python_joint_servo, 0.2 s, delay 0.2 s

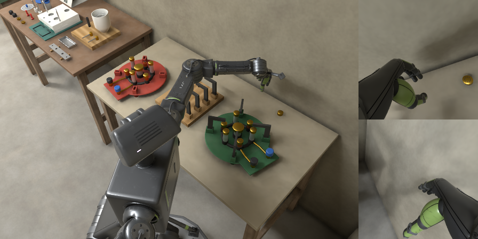R joints 63 107 -22 133 -76 83 -145, 297 -359 1154, 1 0 -100, 100 -1 1, 96, tips 15 -12 123, 21 106 124, 4 106 125, -13 107 122, -28 104 102. L joints 79 86 -80 77 56 -73 68, 418 693 964, 0 0 -100, -32 -95 0, 35, tips 15 -22 124, 24 -72 126, 6 -72 125, -10 -40 66, -21 -40 59. Torso joints 408. Base. Camera 282 -514 2082, -17 63 -76, 98 19 -6
right.servo_j([1.092, 1.869, -0.390, 2.315, -1.328, 1.440, -2.523])
right.gripper.move(0.096)
right.move_thumb(0.015, -0.012, 0.123)
right.move_index(0.021, 0.106, 0.124)
right.move_middle(0.004, 0.106, 0.125)
right.move_ring(-0.013, 0.107, 0.122)
right.move_little(-0.028, 0.104, 0.102)
left.servo_j([1.385, 1.495, -1.395, 1.338, 0.973, -1.276, 1.183])
left.gripper.move(0.035)
left.move_thumb(0.015, -0.022, 0.124)
left.move_index(0.024, -0.072, 0.126)
left.move_middle(0.006, -0.072, 0.125)
left.move_ring(-0.010, -0.040, 0.066)
left.move_little(-0.021, -0.040, 0.059)
torso.move(0.408)
base.move(0.000, 0.000, 0.000)

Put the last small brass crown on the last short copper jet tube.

right.servo_j([1.092, 1.868, -0.387, 2.314, -1.327, 1.443, -2.523])
left.servo_j([1.299, 1.318, -1.444, 1.148, 1.123, -0.900, 0.776])
left.move_middle(0.006, -0.073, 0.125)
base.move(0.000, 0.000, -0.001)
